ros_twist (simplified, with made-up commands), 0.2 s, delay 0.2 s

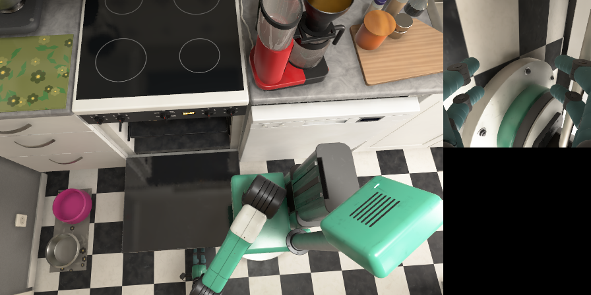R 324 183 179, -1 -74 -67, 0 -67 74, 79, tips 18 -47 146, 18 48 147, -18 47 147, -18 -48 147. Camera 215 147 1771, -2 -31 -95, -100 6 0

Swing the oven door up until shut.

twist: {linear: {x: 0.024, y: -0.087, z: -0.027}, angular: {x: 0.00, y: 0.00, z: 0.00}}
gripper: {position: 0.079}
thumb: {thumb_x: 0.000, thumb_y: 0.000, thumb_z: 0.000}
index: {index_x: 0.000, index_y: 0.000, index_z: 0.000}
middle: {middle_x: 0.000, middle_y: 0.000, middle_z: 0.000}
ring: {ring_x: 0.000, ring_y: 0.000, ring_z: 0.000}
